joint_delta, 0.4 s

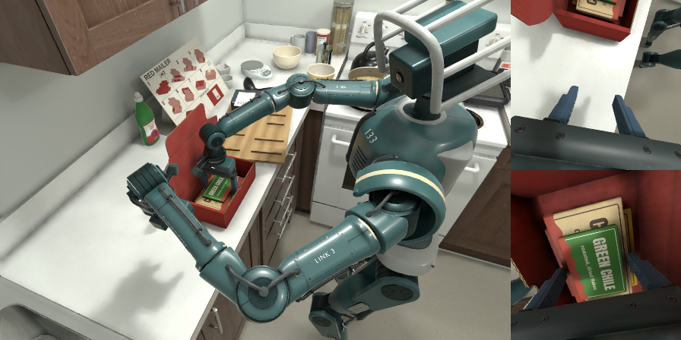R joints 94 -12 -112 44 110 -77 -37, 541 79 44, 0 1 -100, 100 0 0, 96. L joints 80 55 -62 81 93 -102 -64, 512 332 160, 0 -23 -97, -100 0 0, 55. Torso joints 444. Base. Camera 148 690 788, 29 -67 -69, -93 -37 -3

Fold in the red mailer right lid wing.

R538506499517528483503500 L500500500501500500500500 B500500500
